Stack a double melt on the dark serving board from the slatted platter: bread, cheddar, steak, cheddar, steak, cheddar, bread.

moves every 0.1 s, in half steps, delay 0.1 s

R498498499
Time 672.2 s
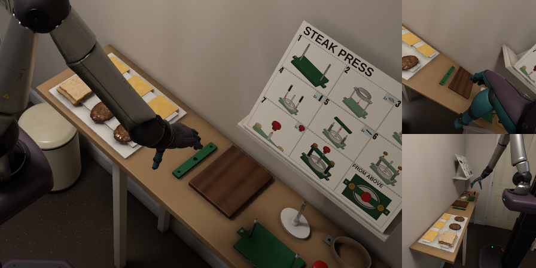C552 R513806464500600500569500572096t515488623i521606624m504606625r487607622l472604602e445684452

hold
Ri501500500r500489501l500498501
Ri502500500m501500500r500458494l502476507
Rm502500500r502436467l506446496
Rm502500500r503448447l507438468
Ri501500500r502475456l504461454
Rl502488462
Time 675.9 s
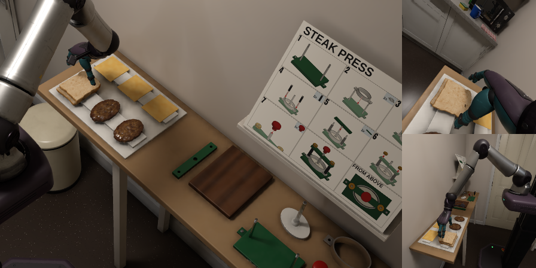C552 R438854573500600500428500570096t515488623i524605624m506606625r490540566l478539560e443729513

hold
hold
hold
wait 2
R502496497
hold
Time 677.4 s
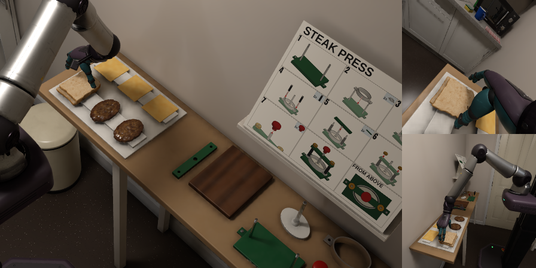C552 R438857573499600500426499568096t515488623i524605624m506606625r490540566l478539560e444731513

R501552494
R500550496
R499538497
R499522497
hold
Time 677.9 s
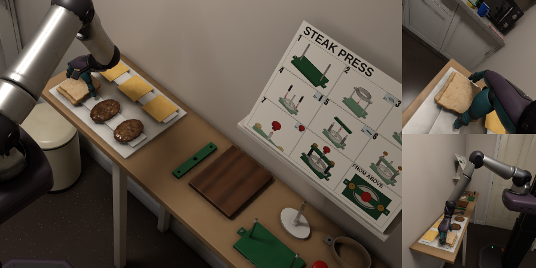C552 R438868572499600500426499568096t515488623i524605624m506606625r490540566l478539560e447740515

hold
Rt500505501i500493501m500494500
Rt500512501i500485501m500488500
Rt500512501i500486501m500488500
Rt500512500i500490500m500488500
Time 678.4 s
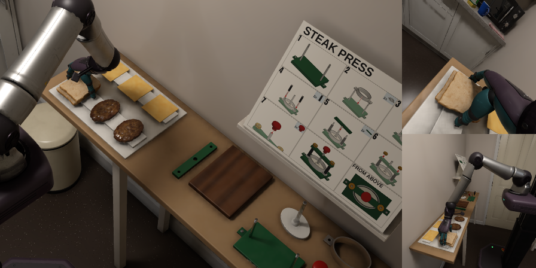C552 R438868573499600500426499568091t515493624i524598625m506601625r490540566l478539560e447740515

Rt500506500m500495500
Rt500505500m500495500
Rt500505500m500498500r500500499l501500499
Rr500500498l501500498
Ri500498500r500500497
R499494497t500503500m500498500l500501498
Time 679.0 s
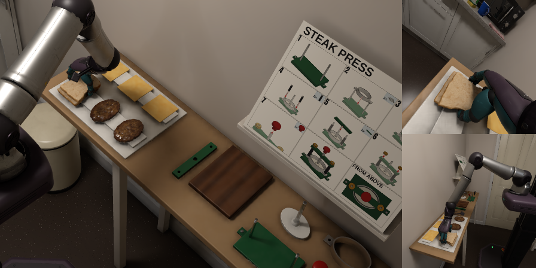C552 R438868573499600500426499568069t515505624i524589625m506590625r490540565l479539558e447740515

R499490497t500503500i500498500r500501498
R499482497i500498500
R501476498
R501466498
R499460497r500500501l500499501
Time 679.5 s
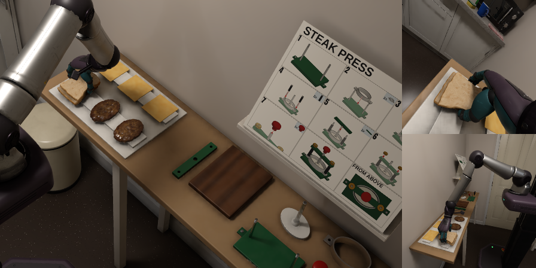C552 R438866573499600501426499568066t515507624i524587625m506589625r490541563l479540557e447738515

R500458496i500499500m500498500
R499458497
R500472496r500500501
R499484497i500499500l501500501
hold
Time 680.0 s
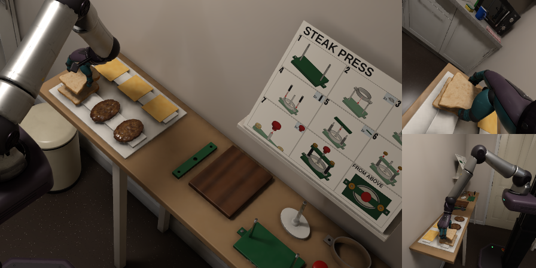C552 R438858572499600501426499568064t515508624i524586625m506587625r490541564l478539558e445731513

hold
Ri500499500
R503496495500502500500
R514486487500508500500t500501500
R532476476500516500500
R561474456500524500500
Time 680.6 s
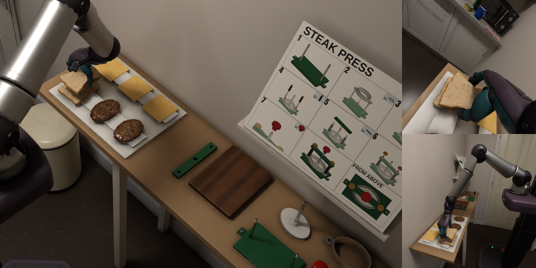C552 R439857572499600500428499570064t515508624i524585625m506587625r490541565l479539559e445730513

R587482439500532500500m500499500e557470456
R605492426500536500500t500501500
R612496423500538500500
R613498421500540500500i500499500
R612498423500540500500
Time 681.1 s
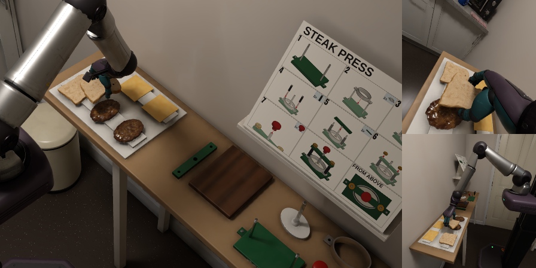C552 R461854557499600501450499587063t515508624i523585625m506587626r490541565l479539559e458723501

R613498421500540500500t500502500
R613500421500540500500m500499500e556494444
R611500420500540500500
R613498421500540500500
R613498421499538497500i500499500
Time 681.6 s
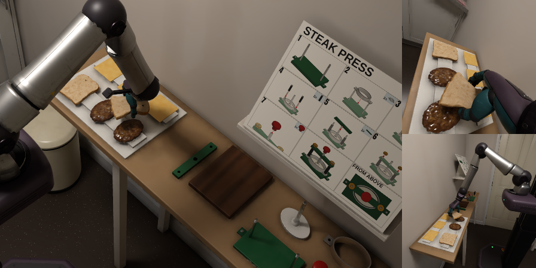C552 R483854541499600501476499597062t515509624i523585625m506586626r490541565l479539559e468722491

R613498421499538497500
R612500423500540500500
R612500423500540500500m500499500
R612502423500540500500
R612502423501540498500e538514457
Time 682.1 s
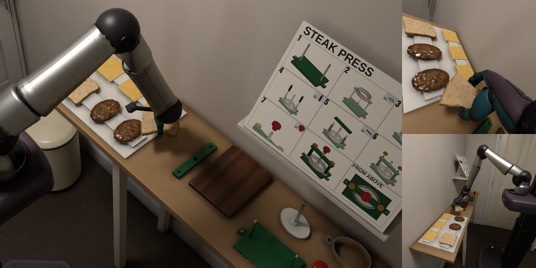C552 R508854524500600501505499600061t515509624i523584625m506586626r490541565l479539559e476722482

R610504422500540500500e538518457
R611504420500540500500
R610506422500540500500
R610506422501540498500
R611506424499540497500
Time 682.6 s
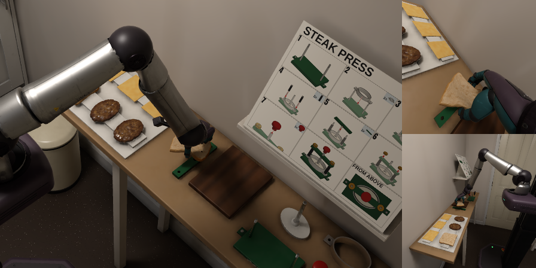C552 R532855507500600501535499594061t515509624i523584625m506586626r490541565l479539559e484726473

R612508423499540497500
R608512425498538499500
R601520430500536500500
R576530446501532498500
R547538465501524498500
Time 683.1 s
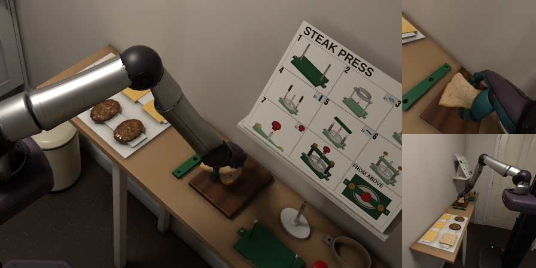C552 R557859490500600501562500578061t515509624i523584625m506586626r490541565l479539559e491737466

R521528482499514497500
hold
R500502500
R497500501500502500500
hold
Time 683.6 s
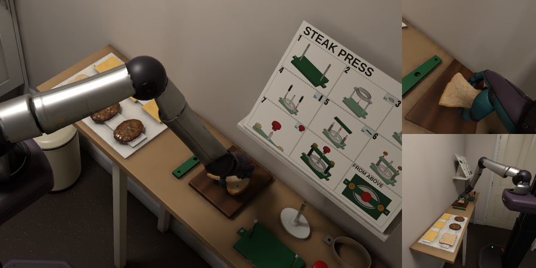C552 R560863488501600500567499574061t515509624i523584625m506586626r490541565l479539559e492740466

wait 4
R496498500
hold
hold
hold
R493510501
R490522501
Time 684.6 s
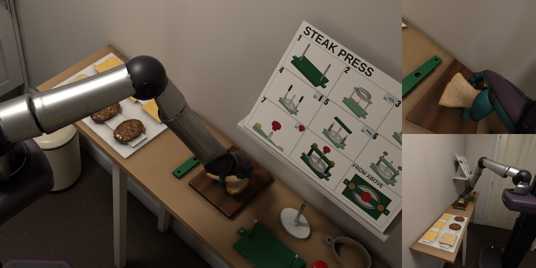C552 R560863488501600500567499574061t515509624i523584625m506586626r490541565l479539559e492740466

R490532501
R493530501
R496520500t500496501i500505501m500504500
Rt500486501i500515501m500514501r500500501l500500501
Rt500480499i500517500m500519500
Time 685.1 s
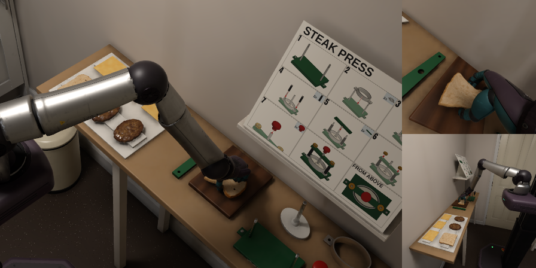C552 R559869488500600500567500574062t515508624i523585626m506586626r490541565l479539559e493744465

Rt500484498m500518499
R498500499i500508498m500512498
Rt500497499m500504499
Rm501500500
R498498499m500498501
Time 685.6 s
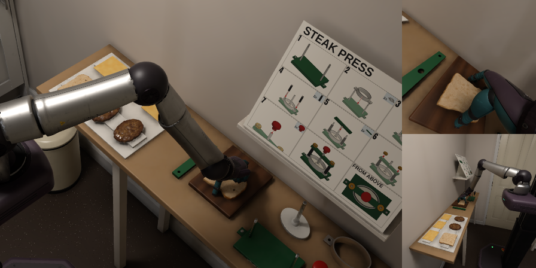C552 R559869488500600500567499574096t515488623i524604625m506608625r490541566l479539559e493745465

hold
Rm500499500
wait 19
R493474505
R484454516
R464444544e477442517
R439456572
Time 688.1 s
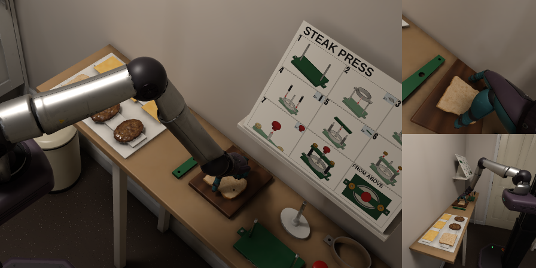C552 R558865490501600500567499574096t515488623i524604625m506606625r490541566l479539559e492741466

R420472595500500500500
R412486604
R411496606
R411500606
R411500606
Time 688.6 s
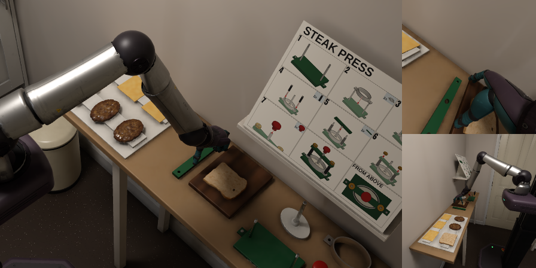C552 R539860513501600501568499574096t515488623i524604625m506606625r490541566l479539559e483731479

R411498606
R412498604e422498594
R412498604
R412498604
R412498604
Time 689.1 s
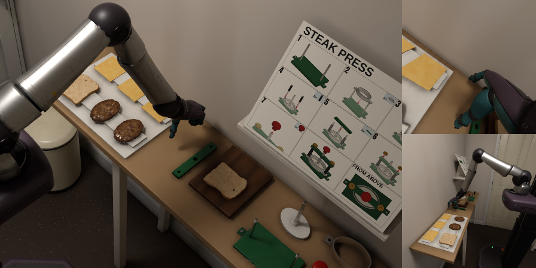C552 R521860537501600500568499574096t515488623i524604625m506606625r490541566l479539559e467730499

R413502603
R418506598
R436518579
R454528554
R476524526
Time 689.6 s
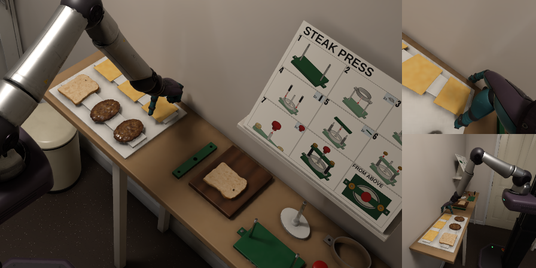C552 R506862556501600500567499574096t515488623i524604625m506606625r490541566l479539559e453733510

R490512510
hold
hold
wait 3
R503498495
hold
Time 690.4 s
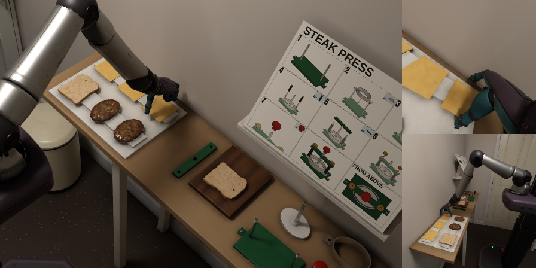C552 R504865558501600500567499574096t515488623i524604625m506606625r490541566l479539559e450737513

hold
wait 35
R499500497t500502501i500499500m500498500
R499504497
R497508498
R498510499
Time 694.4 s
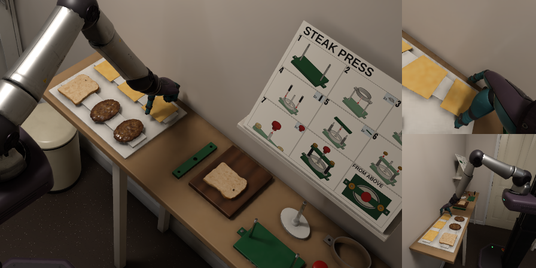C552 R504865558501600500567499574096t515489623i523601626m506605625r490541566l479539559e450737513

R499510497
R499512497
R499512497
R499512497
R501512498
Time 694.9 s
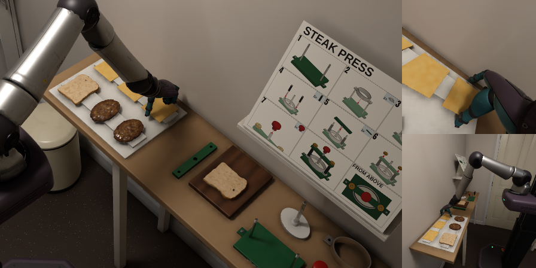C552 R504868558501600500568499574096t515490624i523599626m506604625r490541566l479539559e450739514

R501512498
R501512498
R499512497
R499510497
R499510497
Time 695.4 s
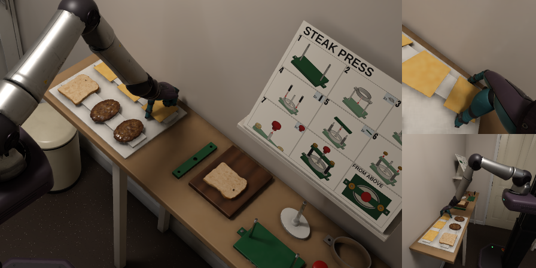C552 R504871558501600500567499574096t515490624i523599626m506604625r490541566l479539559e450742515

R499508497
R499510497
R499498497i501505499
Ri501506498
Ri501506498
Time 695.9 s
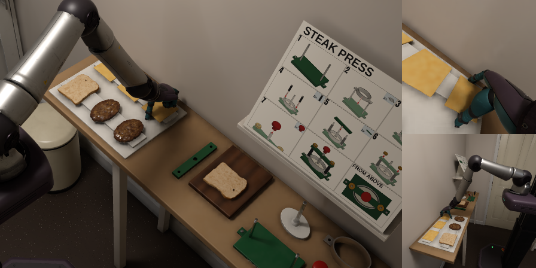C552 R504872558501600501567499574096t515490624i523600626m506604625r490541566l479539559e449744515

Ri500502499
Ri500499500
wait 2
R501498498502502501500
R501496498
hold
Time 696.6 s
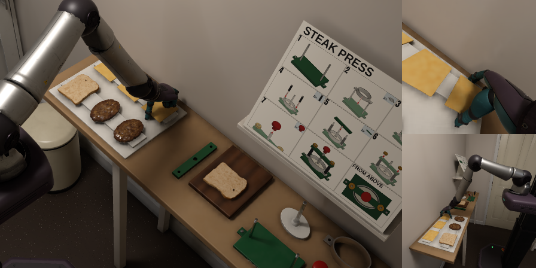C552 R504872558501600501568499574096t515490624i524603625m506604625r490541566l479539559e450743515

hold
Rt500501500i500499500m500499500
Rt500514501i500486501m500488500
hold
Ri500494500m500489500
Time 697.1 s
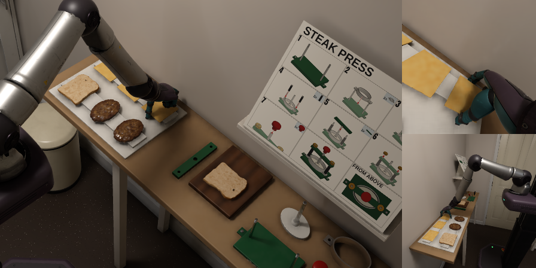C552 R504872558500600501568499573084t515497625i524596626m506598625r490541566l479539559e450743515

Rt500503500i500497500m500495500
Rm500498500
Rt500503500i500496500m500498500r500500498l500500498
R499496497t500503500r500500497
R499492497l500500497
R499486497t500503500i500498500m500498500r500500498l500501498
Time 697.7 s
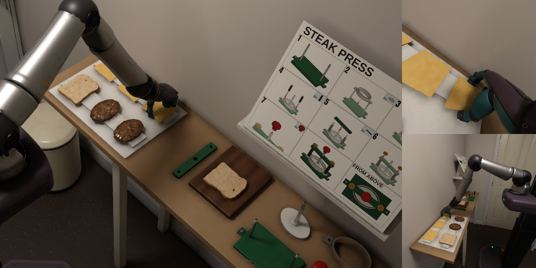C552 R504871558500600501568499573071t515504625i524589625m506590625r490541563l478539557e450743515

R499480497
R500472496m500498500
R502462497i500498500
R502458497l501500500
R501456498m500499500l501500501
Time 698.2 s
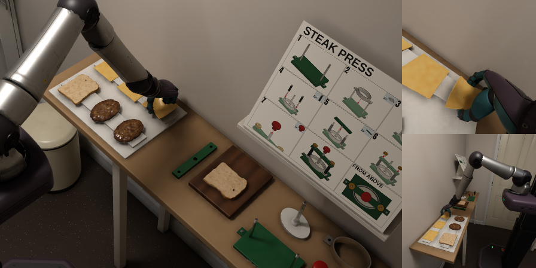C552 R504865558501600501568499573067t515506625i524587625m506589625r490541562l478540556e450737513

R499466497r500500501
hold
Rr500500501l500499501
Rr500500501
hold
Rr500500501l500500501
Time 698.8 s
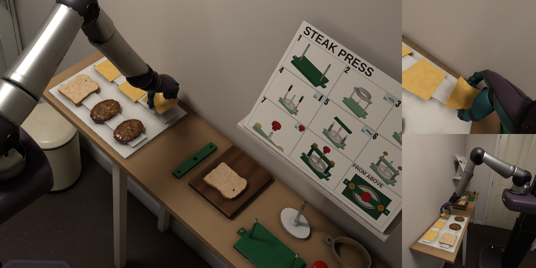C552 R504861558500600501568499573067t515506625i524587625m506588625r490541564l479539558e450733512

R507492488
R516482475
R537478450
R555484425
R571490405
R578496397e583490434
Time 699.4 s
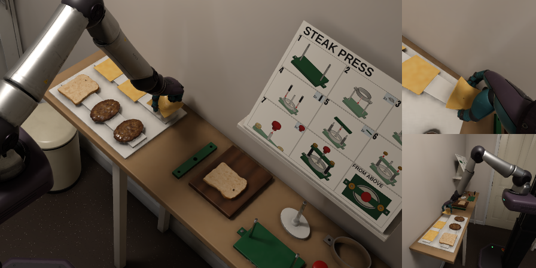C552 R509859551501600501568499573067t515506625i524587625m506588625r490541564l478539558e455730507

R580498393
R579498395
R580498393
R582498394
R583498393e574504399
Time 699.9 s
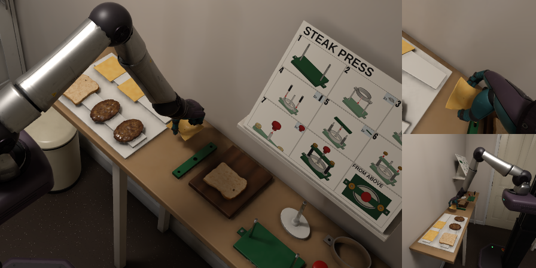C552 R528858527501600501568499573067t515506625i524587625m506588625r490541564l478539558e476728486

R581498392e568508398
R580498393e560512401
R579498395e554516404
R578502397e543522419
R575504398
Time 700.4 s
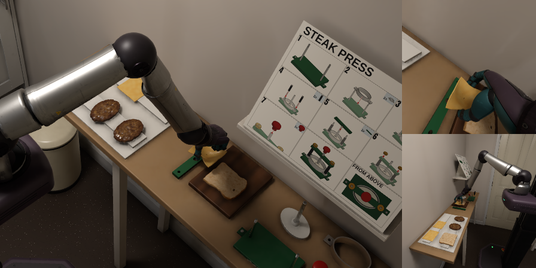C552 R545858504500600501568499573067t515506625i524587625m506588625r490541564l478539558e489730465

R562512413
R547522437
R525524464
hold
hold
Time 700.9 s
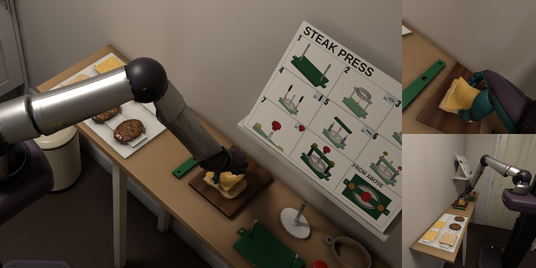C552 R556862489500600501568499573067t515506625i524587625m506588625r490541564l478539558e493736459

hold
hold
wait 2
R496498503
hold
hold
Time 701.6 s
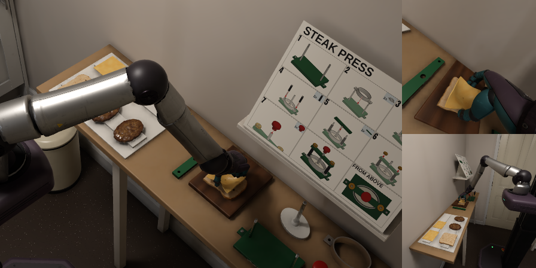C552 R557862488500600501568499573067t515506625i524587625m506588625r490541564l478539558e493737459

hold
hold
R497506498
R497514498
R498520499
R498520499t500499500
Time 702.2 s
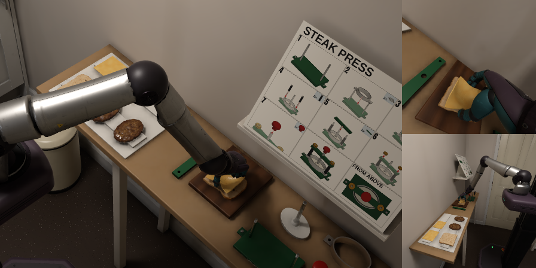C552 R557864488500600501568499573067t515506625i524587625m506588625r490541564l478539558e493737459

Rt500495500i500504501m500504500r500500501
R498506499t500488500i500511501m500512501l500500501
Rt500484499i500517499m500517500r500500501
Rt500487498r500500501
Ri500507498m500507499
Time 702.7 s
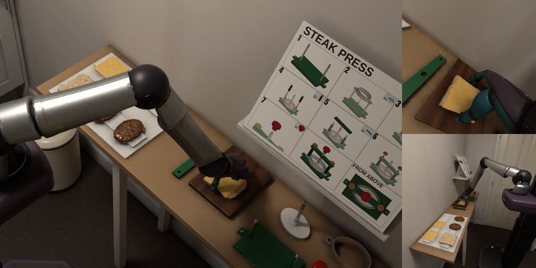C552 R557866488500600501568499573096t515490624i524604625m506604626r490540566l478539559e494740459

hold
hold
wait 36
R496494500500498500500t500503501i500499501m500499500
R491476504500496500500t500506501i500495501m500495500
R482454508500490500500
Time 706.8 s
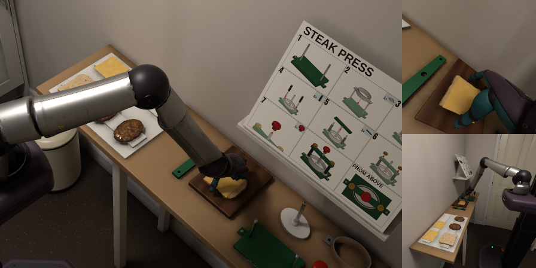C552 R557866489500600501568499574096t515489623i524605624m506606625r490540566l478539559e494739459

R462448520500478500500t500505501m500499500
R440456530500466500500t500501500m500498500
R423474540500456500500
R417486543500454500500t500499500e488476509
R414496544500452500500
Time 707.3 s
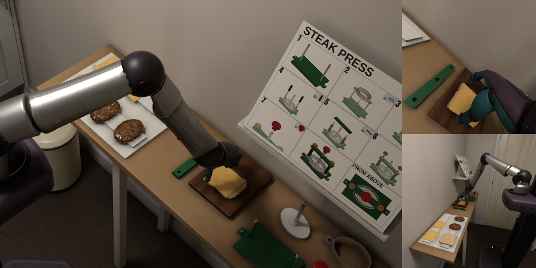C552 R548858493500600501554499584092t515494624i524600625m506601625r490540566l478539559e491731461

R415500542500454500500
R414502544500452500500
R414500544500452500500
R414500544500452500500
R417498543502454501500
